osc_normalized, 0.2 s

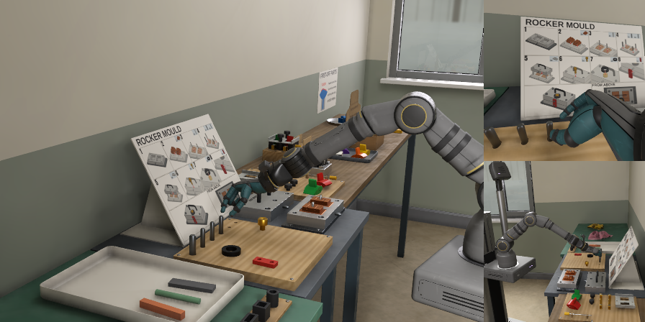R 647 259 59, 16 65 -74, 97 -25 0, 14, tips 13 21 105, 12 58 106, 6 37 62. Base. Camera -260 1368 557, 60 -76 -25, -78 -62 2

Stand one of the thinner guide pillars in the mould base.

[0.013, 0.042, -0.059, 0.000, 0.000, 0.000, 0.65, 0.000, 0.000, 0.000, 0.000, 0.000, 0.000, 0.000, 0.000, 0.000, 0.000, 0.000, 0.000]
